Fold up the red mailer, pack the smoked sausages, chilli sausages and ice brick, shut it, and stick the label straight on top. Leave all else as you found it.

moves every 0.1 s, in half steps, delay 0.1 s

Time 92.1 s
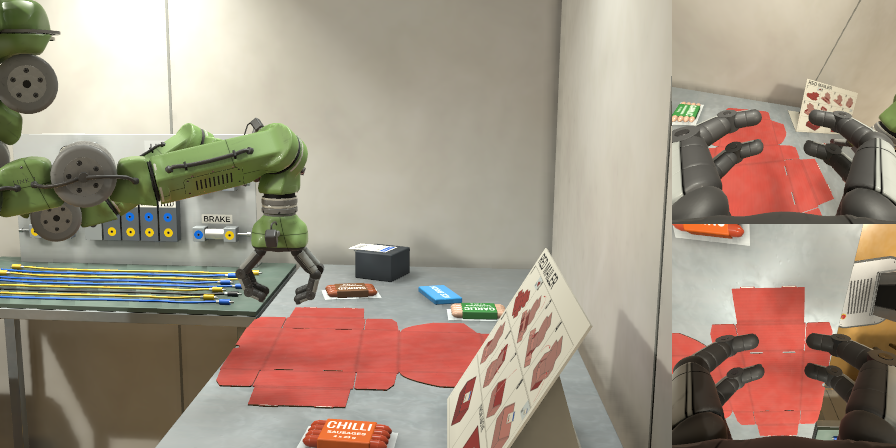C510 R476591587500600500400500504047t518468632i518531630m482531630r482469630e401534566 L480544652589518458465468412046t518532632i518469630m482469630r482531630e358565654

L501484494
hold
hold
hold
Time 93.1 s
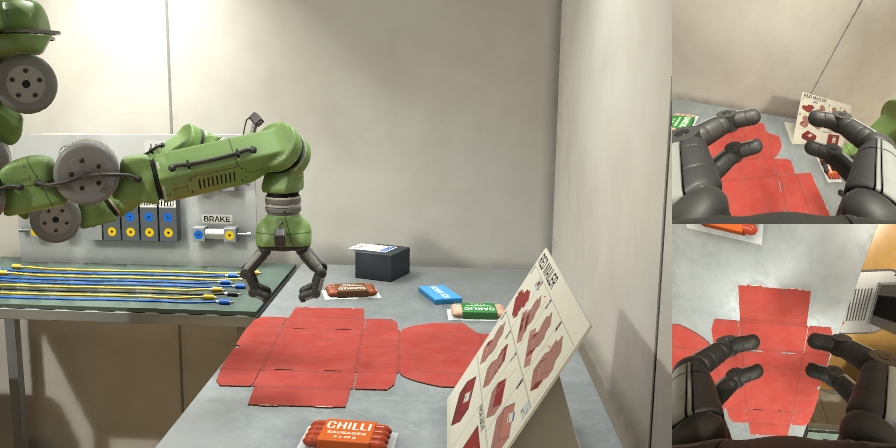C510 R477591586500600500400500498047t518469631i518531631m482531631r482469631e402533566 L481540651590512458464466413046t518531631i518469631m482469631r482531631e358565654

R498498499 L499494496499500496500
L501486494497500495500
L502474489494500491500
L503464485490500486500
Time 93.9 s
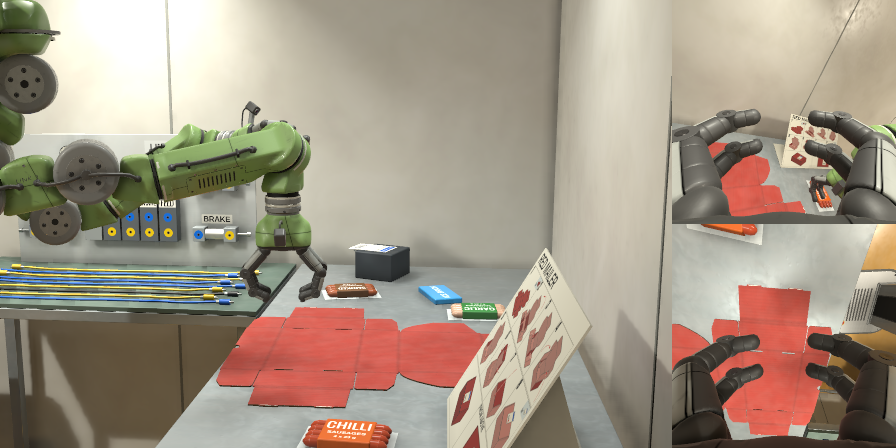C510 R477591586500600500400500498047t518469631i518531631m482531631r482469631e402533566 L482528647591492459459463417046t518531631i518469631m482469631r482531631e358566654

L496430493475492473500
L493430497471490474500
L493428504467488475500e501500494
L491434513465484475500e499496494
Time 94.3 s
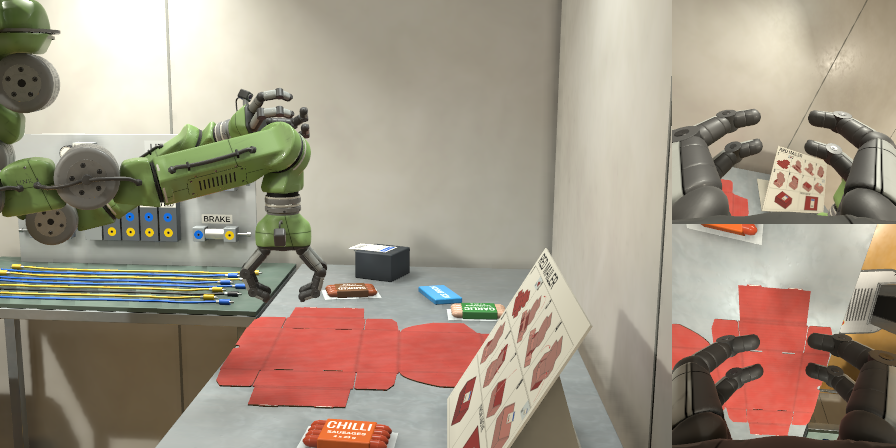C510 R477591586500600500400500498047t518469631i518531631m482531631r482469631e402535566 L482512646589467469456455422046t518531631i518469631m482469631r482531631e357566653

L489444523462480478500e497496495
Re502502500 L487456532459478483500e495496495
L486468538456476488500
L489486542455476494500
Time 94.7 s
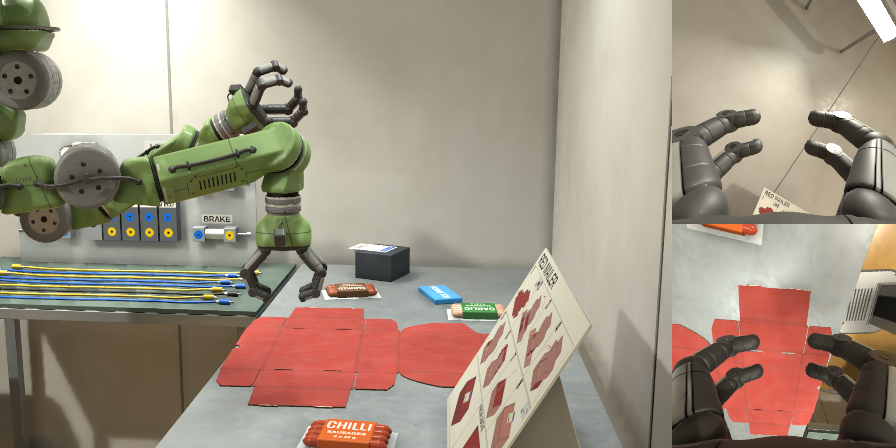C510 R477591586500600500400500498047t518469631i518531631m482531631r482469631e402535566 L480500652586449494460440431046t518531631i518469631m482469631r482531631e356565652

L490506544454474498500e499500496
L490526544452472507500e503506495
L491550539450474516500
L491566531452476522500
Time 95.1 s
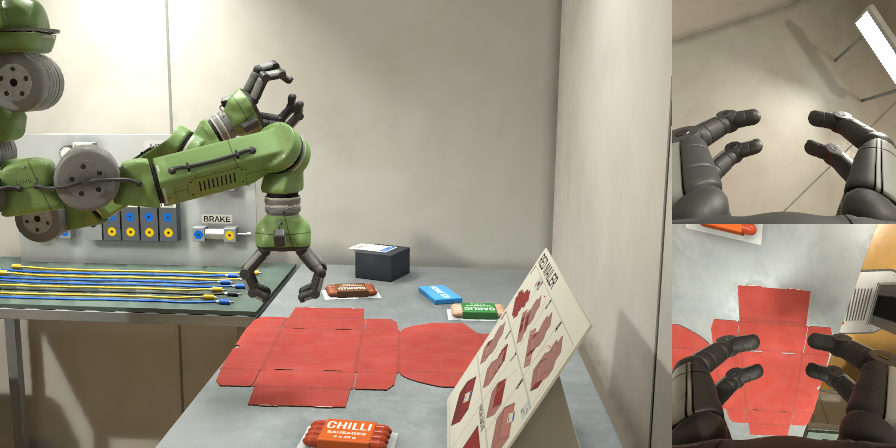C510 R477591586500600500400500498047t518469631i518531631m482531631r482469631e402536566 L478504663585455528473418450046t518531631i518469631m482469631r482531631e355564651

L489584521454478530500e495492497
L485600508455482535500e499498496
L479612491456484541500e500498498
L474618475457488545500e501496498
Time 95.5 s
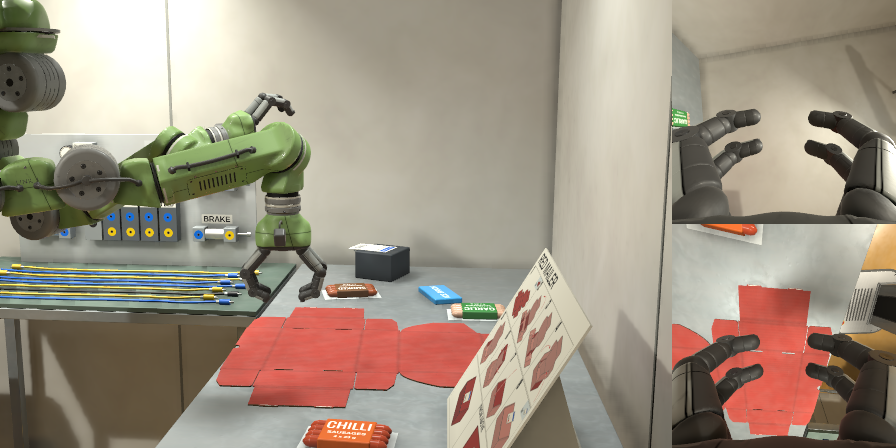C510 R477591586500600500400500498047t518469631i518531631m482531631r482469631e402536566 L476525667586488550499402479046t518531631i518469631m482469631r482531631e353563650

L466622463460492549500
L457622451463496552500
L449618440465500551500e498492499
L441610432467502551500e501498498
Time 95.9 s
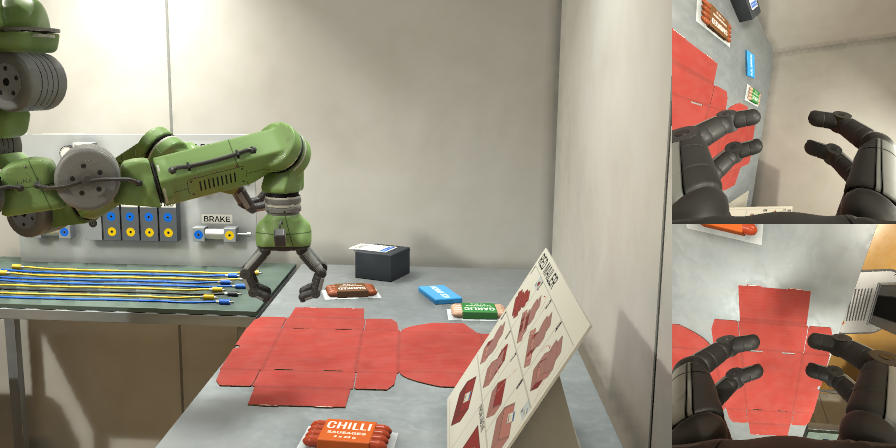C510 R477591586500600500400500498047t518469631i518531631m482531631r482469631e402535566 L468552658579533551534406507046t518531630i518469631m482469631r482531631e351562650

L433600427469506551500e501498498
L429586424471508550500e503496497
L427576425474508547500
L427564427475510543500
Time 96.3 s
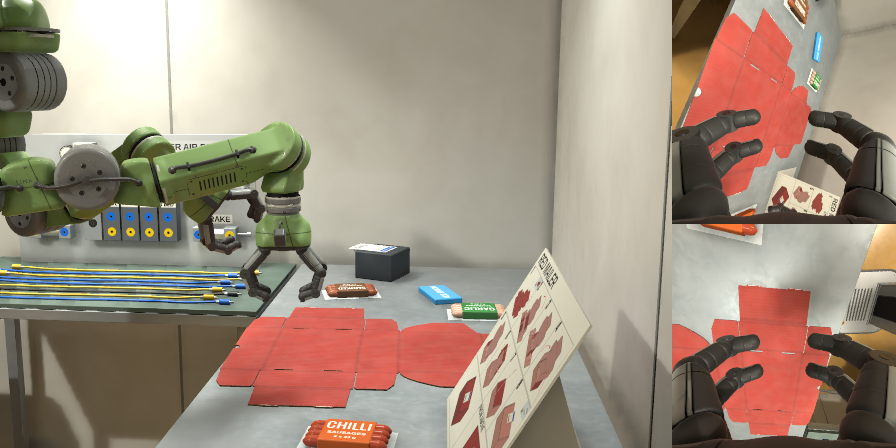C510 R477591586500600500400500498047t518469631i518531631m482531631r482469631e402535566 L451576639560572535568431525046t518531630i518469631m482469631r482531631e350561650

L429552433478510538500e500496500
L430540440482510535500e501498498
L438530447483508531500e503498497
L448522455486508526500e503496497
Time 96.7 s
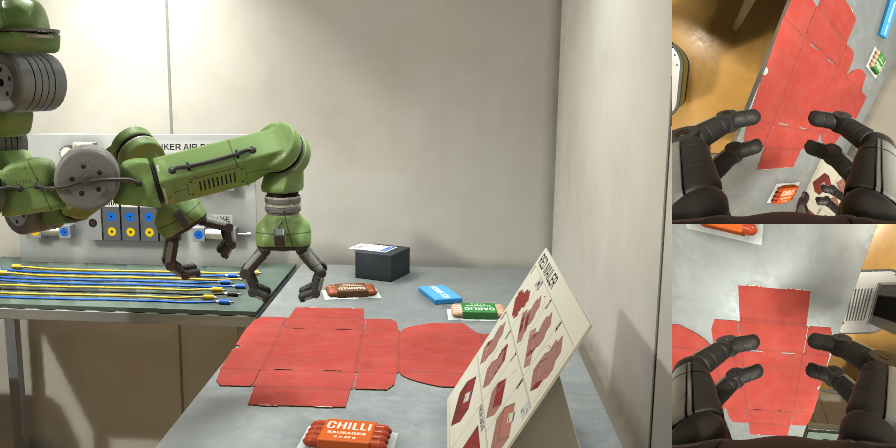C510 R477591586500600500400500498047t518469631i518531631m482531631r482469631e402535566 L436586625542589519585455527046t518531630i518469631m482469631r482531631e350560651

L457516465489506521500e501498498
L467510475491504514500
L477506483494502510500
L488502493497502505500
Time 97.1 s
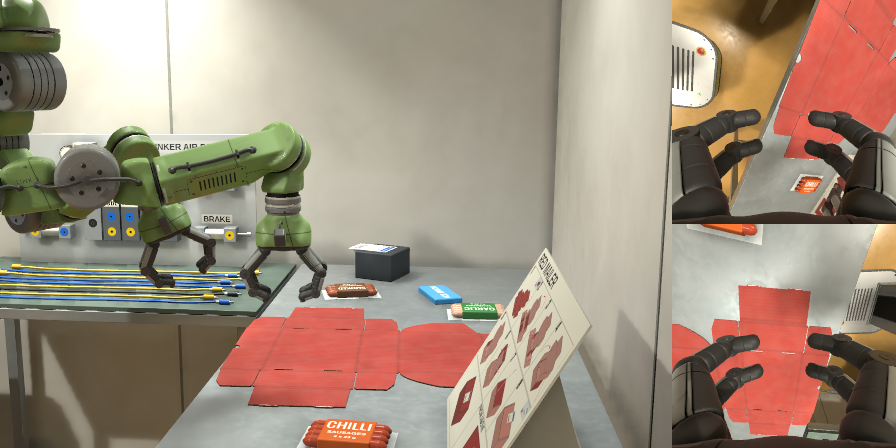C510 R477591586500600500400500498047t518469631i518531631m482531631r482469631e402535566 L429589619532594512590466527046t518531630i518469631m482469631r482531631e350560651

hold
L498500500
hold
hold
B501502499
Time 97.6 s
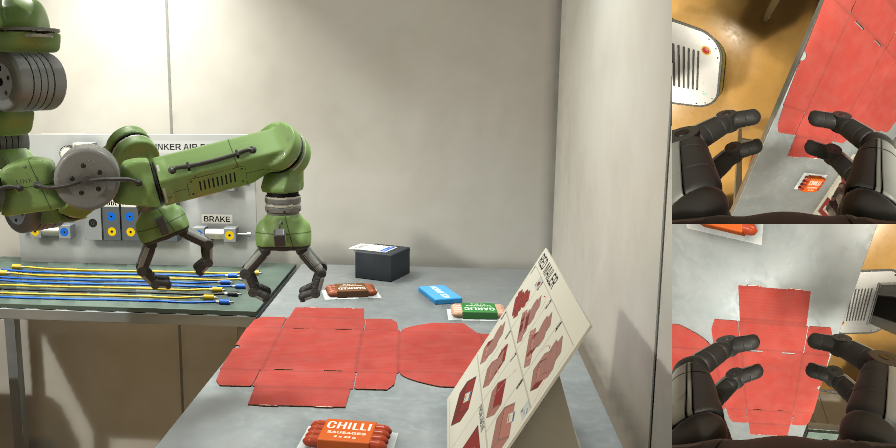C510 R477591586500600500400500498047t518469631i518531631m482531631r482469631e402535566 L429590618531594511591467526046t518531630i518469631m482469631r482531631e350560651

B504511497
B510524494
B515536490
B519546488
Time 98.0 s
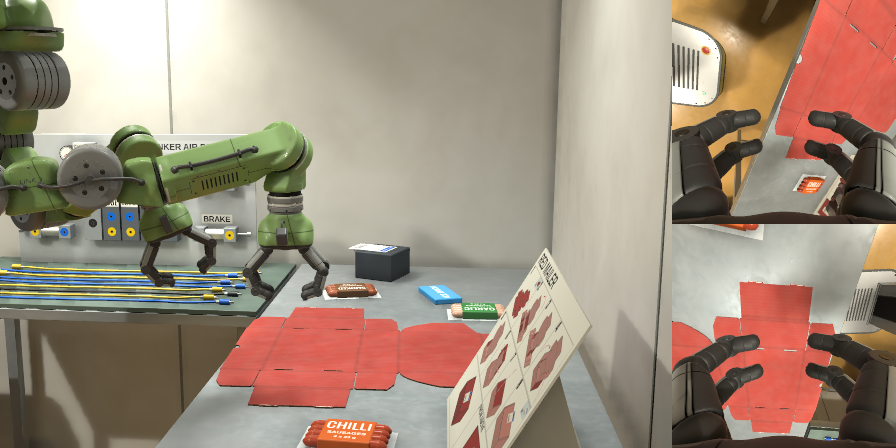C510 R478590589500600501400501499047t518469631i518531631m482531631r482469631e404535570 L431589622531594511591467525046t518531630i518469631m482469631r482531631e352560655

B522553486
B524556485
B524556485
L496498493500500500500 B522552486
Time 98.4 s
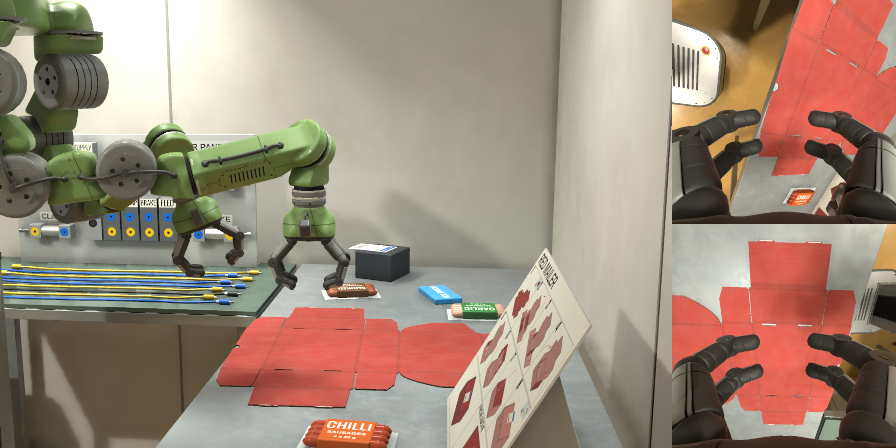C510 R489591611500600500400500504047t518469631i518531631m482531631r482469631e414535595 L443590646531595509592467521046t518531630i518469631m482469631r482531631e366560682

B519545488
B515536490
B510525493
B505513497
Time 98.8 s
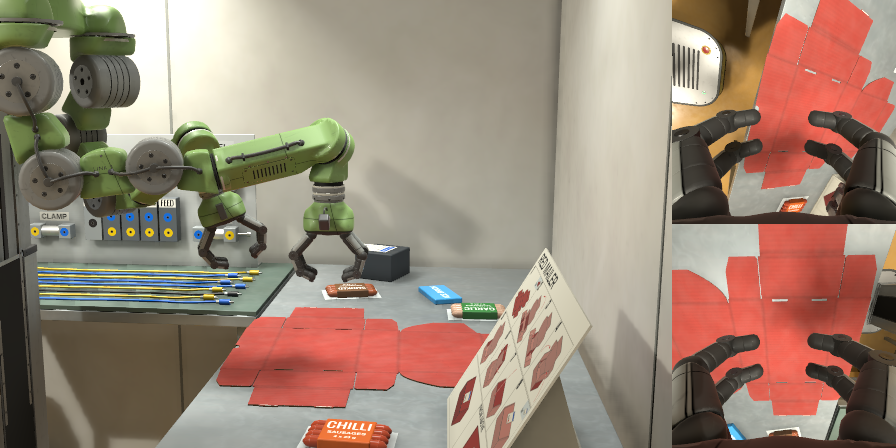C510 R496591622500600500400500507047t518469631i518531631m482531631r482469631e419535607 L450590658531595508593468518046t518531630i518469631m482469631r482531631e374560695

hold
L494496493
hold
hold
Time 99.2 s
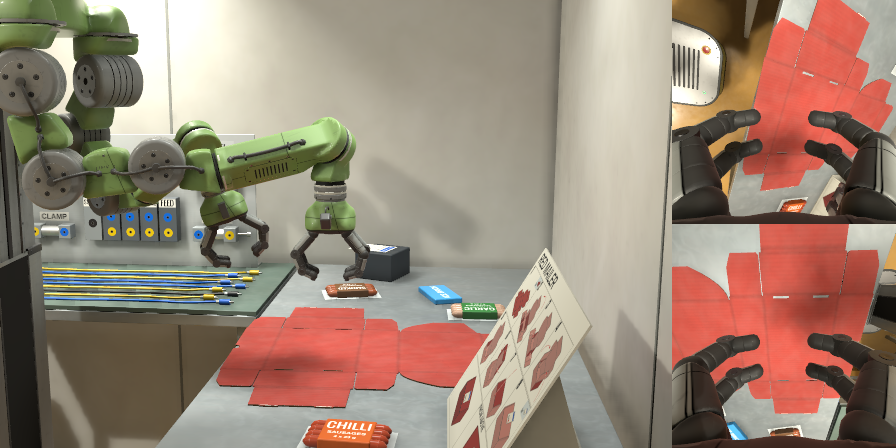C510 R496591622500600500400500507047t518469631i518531631m482531631r482469631e420535609 L450589658532594508593467518046t518531630i518469631m482469631r482531631e376560698

hold
hold
hold
hold
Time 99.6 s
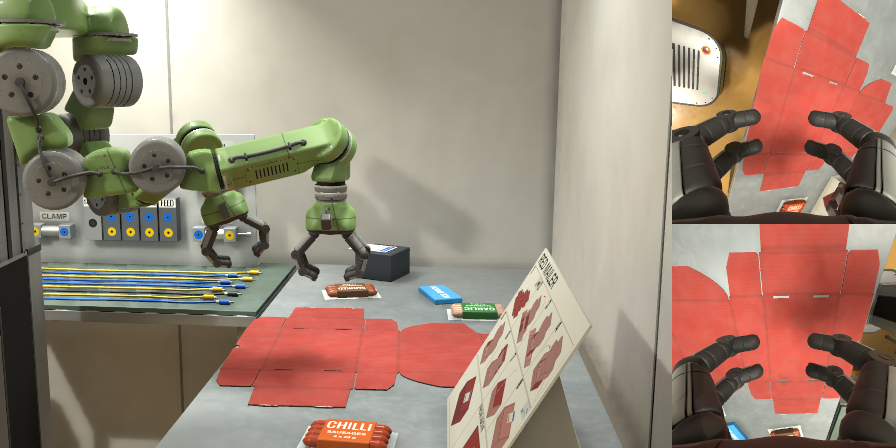C510 R496591623500600500400500507047t518469631i518531631m482531631r482469631e420535609 L451590659532595508593468518046t518531630i518469631m482469631r482531631e375560698

hold
hold
R498504499 L498506499
R498518500e502518500 L498520500e502518500
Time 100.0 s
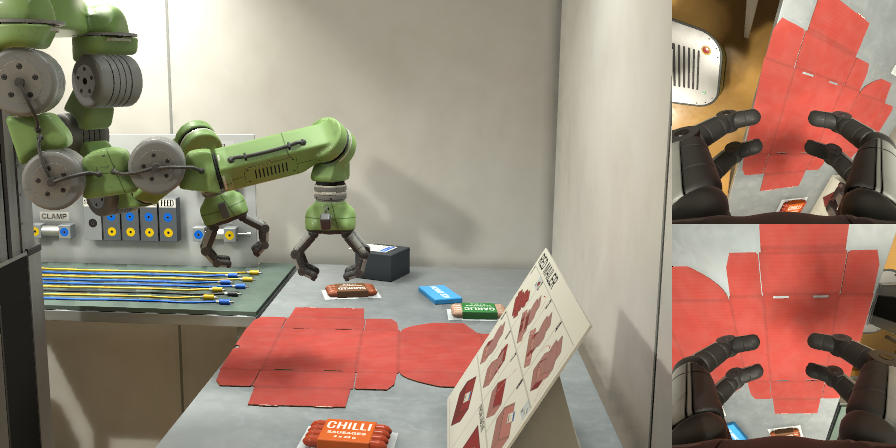C510 R496591622500600500400500507047t518469631i518531631m482531631r482469631e420536609 L451590659532595508593467518046t518531630i518469631m482469631r482531631e375560698

R499536502e502534500 L500534502e502534500
R498548500e502544500 L500546500e500544500
R498548500e502546500 L498548500e500546500
R498546499e502546500 L496546499e500546500
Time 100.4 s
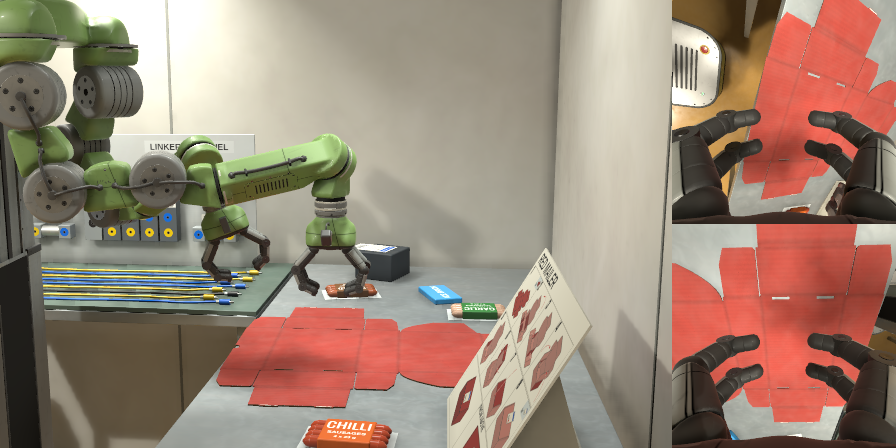C510 R496599623500600500400500507047t518469631i518531631m482531631r482469631e420542609 L451598659532595508593467518046t518531630i518469631m482469631r482531631e375566699

R498542500e502544500 L498542499e502544500
R498538500e502542500 L498538500e501542498
R498532500e502540500 L498534500e503540497
R498522500e502530500 L498522500e503532497
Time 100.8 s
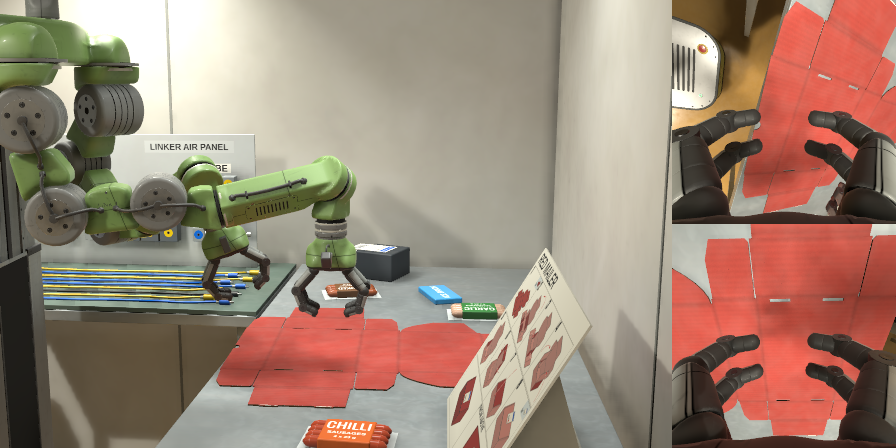C510 R496609623500600500400500507047t518469631i518531631m482531631r482469631e420552609 L451608659532595508593467518046t518531630i518469631m482469631r482531631e375576699

hold
hold
hold
hold
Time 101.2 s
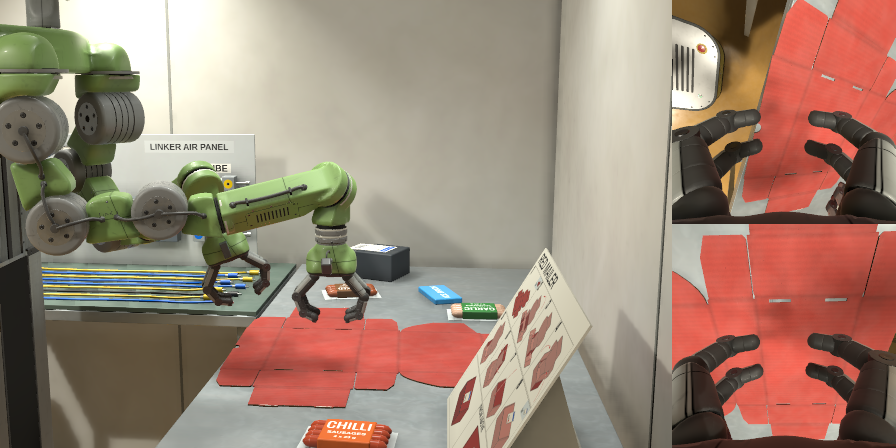C510 R496611623500600500400500507047t518469631i518531631m482531631r482469631e420555609 L451609659532595508593467518046t518531630i518469631m482469631r482531631e376580698

hold
R494536501 L499512504499512496500
R493572506500502500500 L500524508499524494500
R491578506 L498530509499528494500
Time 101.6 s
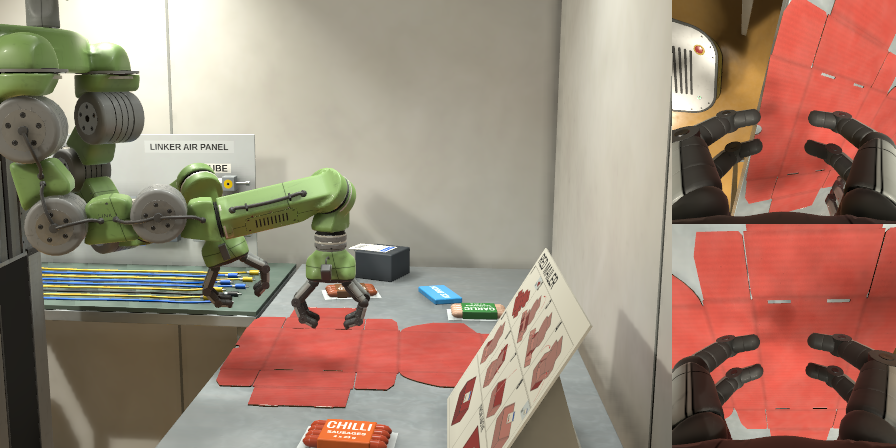C510 R495616623500600500400500507047t518469631i518531631m482531631r482469631e420557609 L451611659534594506593466512046t518531630i518469631m482469631r482531631e375581699

R495560503 L500528508498530492500
R496548501 L500528510498530490500
R496538501 L498526511498526490500
R498520500 L497516505499516494500
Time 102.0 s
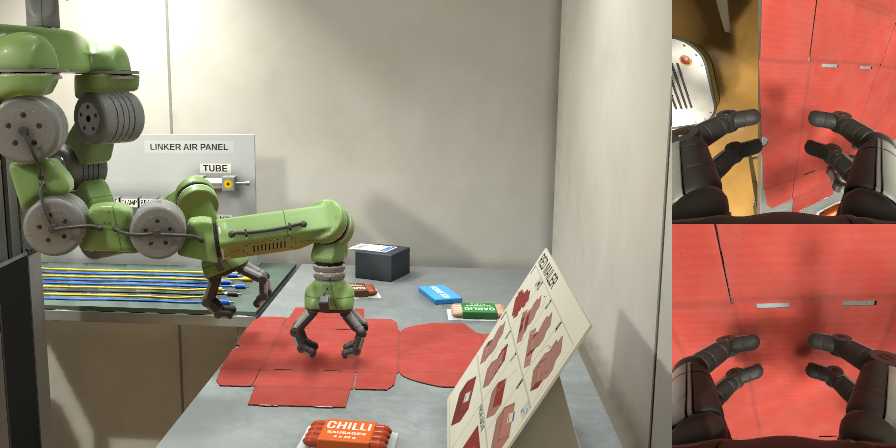C510 R495629624500600500400500508047t518469631i518531631m482531631r482469631e419564610 L452617661539592496592461492046t518531630i518469631m482469631r482531631e368585704

hold
hold
hold
R498502499
R498508499
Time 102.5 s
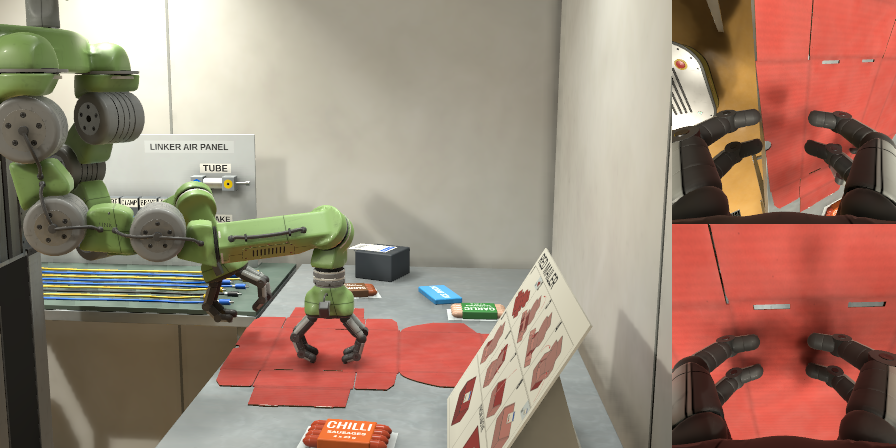C510 R495631624500600500400500508047t518469631i518531631m482531631r482469631e419565610 L451619661540591494591459488046t518531630i518469631m482469631r482531631e365586705

R498512500
R498512500
R498518500 L500500500
R498524500
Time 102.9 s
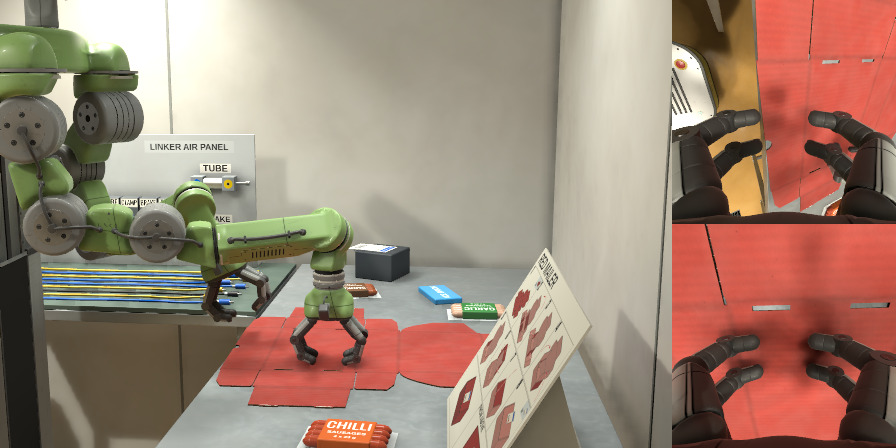C510 R495632624501600500400501508047t518469631i518532630m482532630r482469630e419566610 L451619661541591494590459488046t518531630i518469631m482469631r482531631e365586705

R496526499
Ri500499502m500499502
hold
Rt500499501i500499503r500499502
Rm500499503
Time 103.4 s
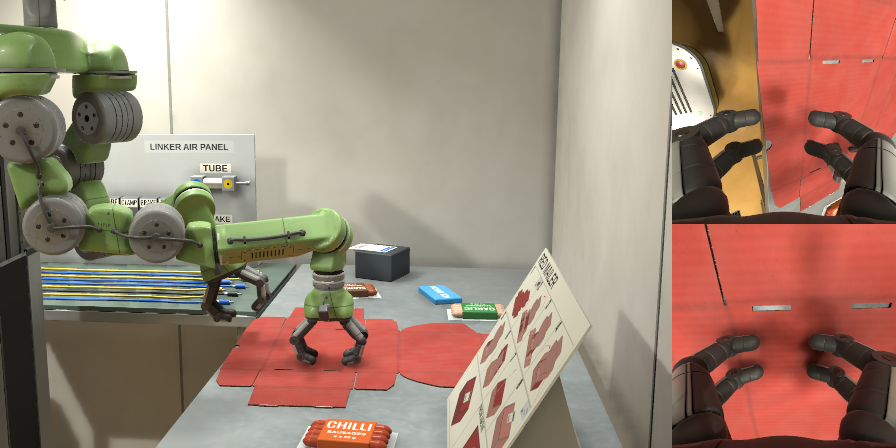C510 R495632624501600500400501508048t518469630i518532629m482532629r482469630e419566610 L451619661541591494590459488046t518531630i518469631m482469631r482531631e365586705

R496526499 L502516500500500498500
R496530501m500498503 L504546499501500496500
R498534500i500499503r500499502 L506562499501500494500
R498538500i500498504m500498504 L508562498499500494500
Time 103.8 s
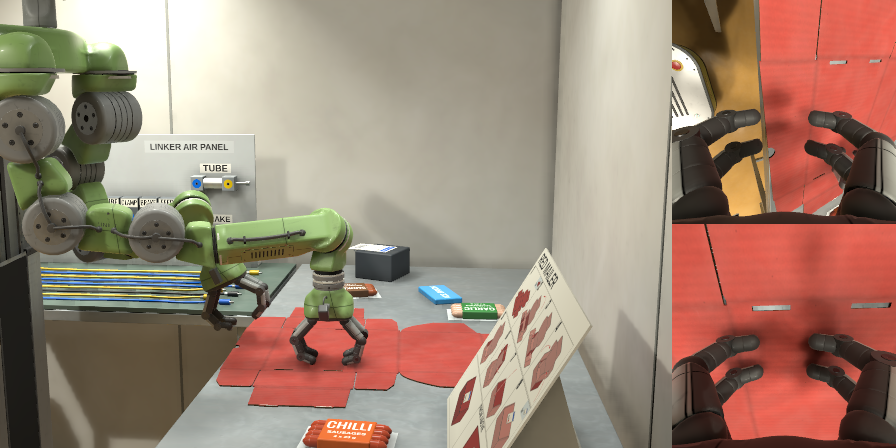C510 R495632624501600500400501508048t518469630i518532629m482532629r482469630e420566610 L451625661543590495590457488046t518531630i518469631m482469631r482531631e364587706

R496540499r500498503 L514548499
L520528499500500498500
Rt500499501 L522512499
R498542499m500499504 L520506499
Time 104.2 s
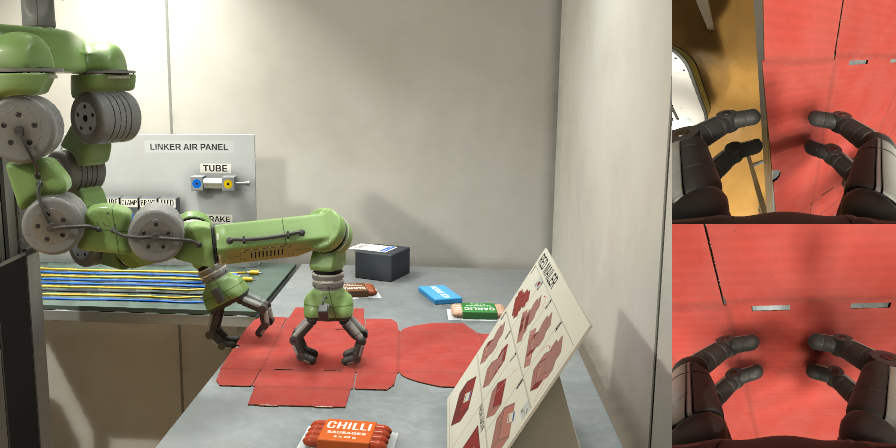C510 R495632624501600500400501508048t518468630i518532629m482532630r482468630e420566610 L454633661545589494588454488046t518531630i518469631m482469631r482531631e363590707

Ri500499505 L516502498
hold
Rt500500502m500499505
hold
Rr500498503
Ri500499505
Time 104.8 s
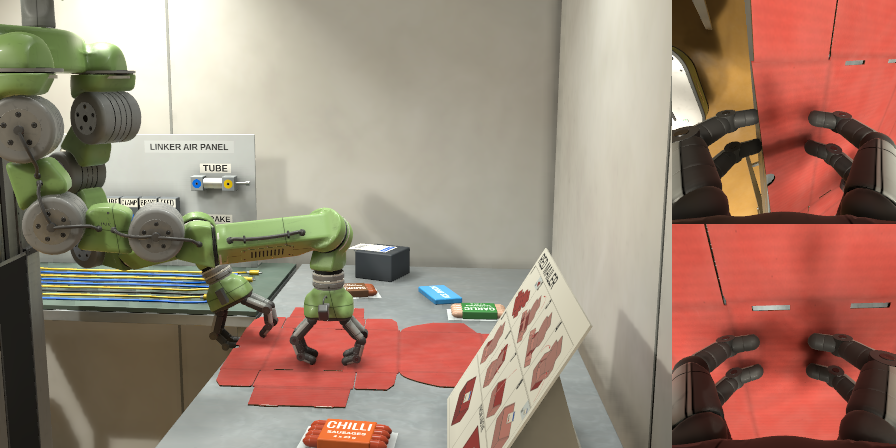C510 R495632624501600500400501508047t518469631i518532630m482532630r482469631e420566610 L455633661546589494588454488047t518531630i518468631m482468631r482531631e364590706

Rt500499501 L508504500
L510504500
L514506499
Rt500499500
hold
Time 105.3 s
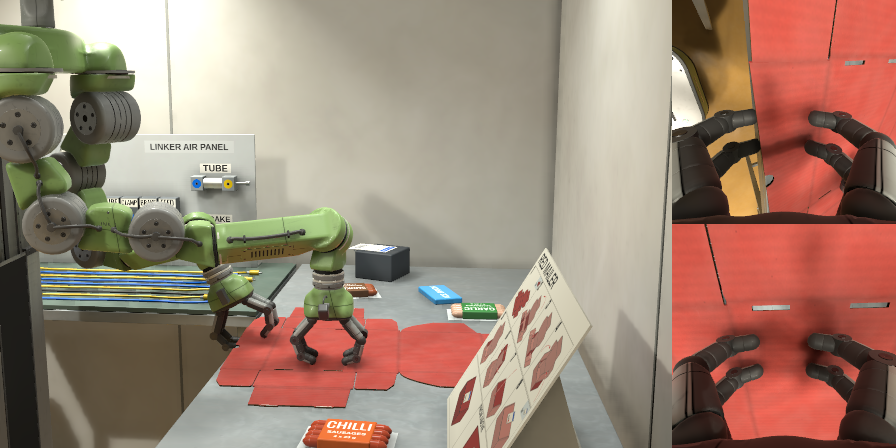C510 R495632624501600500400501508047t518468631i518531630m482531631r482469631e420566610 L456633661545589494588454488049t518531630i518467631m482466631r482531631e365590705

Lm500503500
Li500503500
Ri500500504m500500504 L512504499m500504500
Rr500497502 L512498499i500504500
L512492499
Rt500500501 L514486499i500505499m500505499
L516482498m500506499
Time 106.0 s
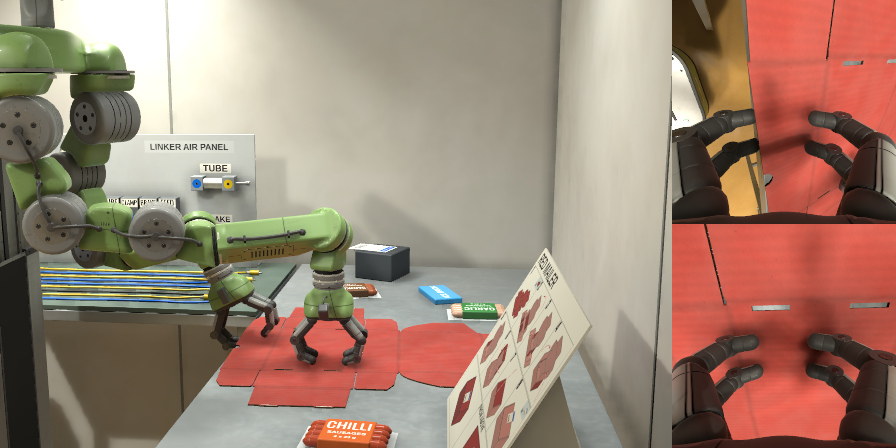C510 R495632624501600501400500508048t518468631i518532630m482532631r482469631e420566610 L456632661545589494588455488050t518531630i518466632m482465632r482531631e365590705

L518476500499498502500i500507498m500507498
L522468499499496504500i500508498m500509498
Ri500501504 L533458498498494509500i500509497m500510497
Rm500501503 L543448498495494514500i500511497m500512497
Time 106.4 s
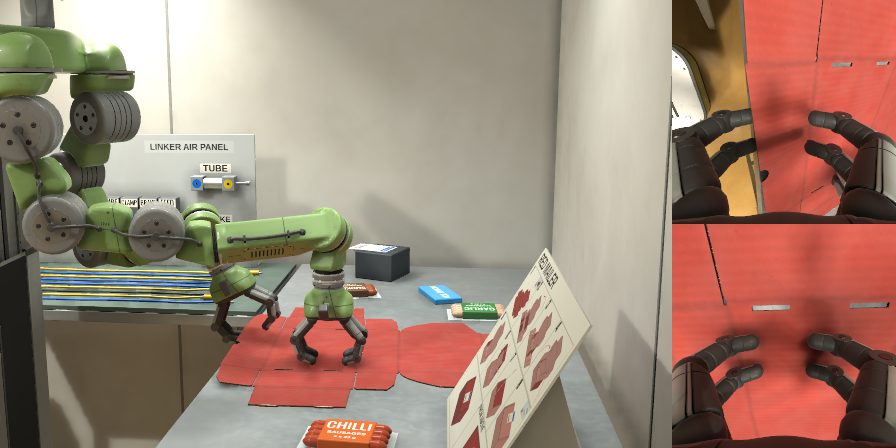C510 R495632624501600500400501508047t518468631i518531630m482531631r482468631e420566610 L457627661543590495590457490050t518531630i518465632m482465632r482531631e369589702

Rt500500501 L550454494493496522500m500509497
L559462490492498529500i500506498
L563472489493500524500
Rt500500501 L566478491493500514500i500503499
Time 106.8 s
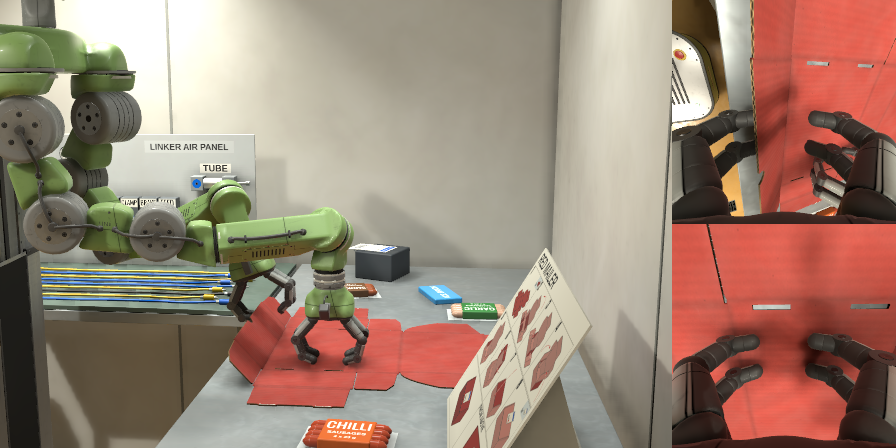C510 R495632624501600500400501508047t518468631i518531630m482531630r482468631e420566610 L465619661530595491595469494044t518531630i518471630m482470630r482531631e381586696

L566490491496500507500i500502500
Rr500498501 L566498491i500501500m500503499
Rm500502503 L564510491i500500501
L560518492i500500501m500502500
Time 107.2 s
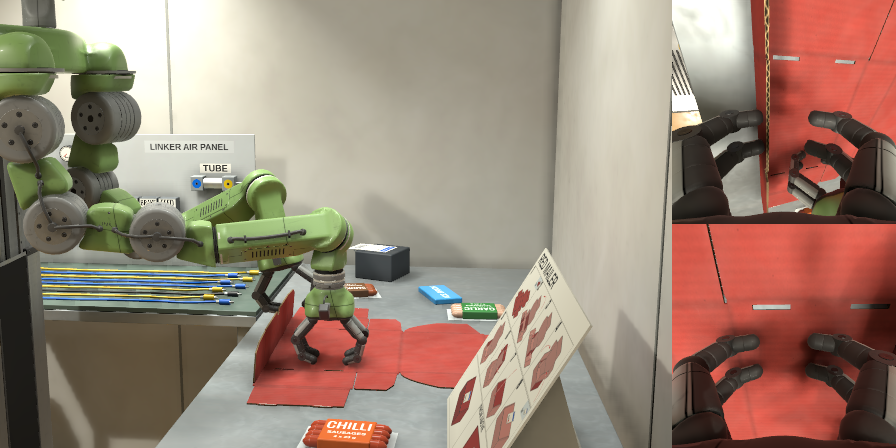C510 R495632624501600500400501509047t518468631i518531630m482531630r482468631e420566610 L477616659523597488597476495043t518531630i518472629m482472630r482531631e396582691

Ri500502505m500503504 L542516494i500500501m500501500
Rt500501502
Rr500498502 Lm500499501
R493544497 Lm500498501
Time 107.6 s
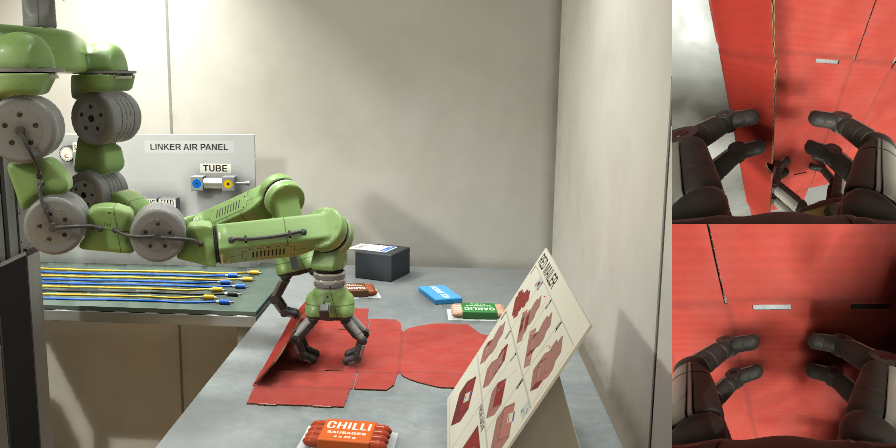C510 R495632624501600500400501508047t518469631i518532630m482531630r482468630e420566610 L485618659523597488597476495048t518531630i518468631m482472629r482531631e402581690

Rt500501501m500503504 L506506499
L498510519502500501500m500497501
Rt500500501 L490516544503500505500i500504499
Rm500503504 L483520559506502507500
